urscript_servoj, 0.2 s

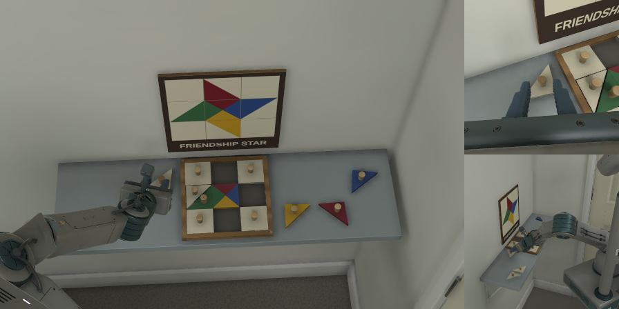R joints -97 54 -60 127 -27 -28 -107, 478 367 56, 69 32 -64, 42 -91 0, 32. Torso joints 490. Camera -99 -293 1641, 41 31 -86, 61 -79 0
servoj([-1.6877, 0.9486, -1.0495, 2.2095, -0.4640, -0.4965, -1.8620])
rq_move(181)
set_torso([0.490])

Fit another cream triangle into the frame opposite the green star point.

servoj([-1.6414, 0.9935, -1.0198, 2.1606, -0.4595, -0.5044, -1.8507])
